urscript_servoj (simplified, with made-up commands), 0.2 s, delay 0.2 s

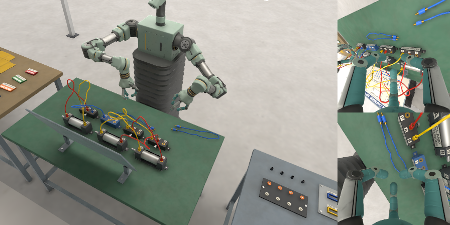R joints 86 19 -87 108 -128 100 -68, 451 8 194, 7 16 -98, 59 -80 -9, 27, tips 0 -22 133, 19 11 132, -19 10 132. L joints 29 55 0 113 140 -130 13, 428 328 241, 19 -51 -84, -28 79 -55, 40, tips 0 28 146, 24 -14 146, -24 -14 146. Torso joints 438. Base. Camera 1383 710 1234, -64 -28 -71, -45 89 6
right: servoj([1.4959, 0.3345, -1.5194, 1.8890, -2.2415, 1.7516, -1.1818])
right: rq_move(206)
right: set_thumb([0.000, -0.022, 0.133])
right: set_index([0.019, 0.011, 0.132])
right: set_middle([-0.019, 0.010, 0.132])
left: servoj([0.4985, 0.9566, -0.0012, 1.9782, 2.4368, -2.2768, 0.2236])
left: rq_move(183)
left: set_thumb([0.000, 0.028, 0.146])
left: set_index([0.024, -0.014, 0.146])
left: set_middle([-0.024, -0.014, 0.146])
set_torso([0.438])
set_base([0.000, 0.000, 0.0000])

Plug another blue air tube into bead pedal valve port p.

right: servoj([1.5019, 0.1652, -1.7014, 1.7051, -2.1903, 1.6897, -1.7268])
left: servoj([0.4975, 0.9560, -0.0006, 1.9789, 2.4362, -2.2765, 0.2234])
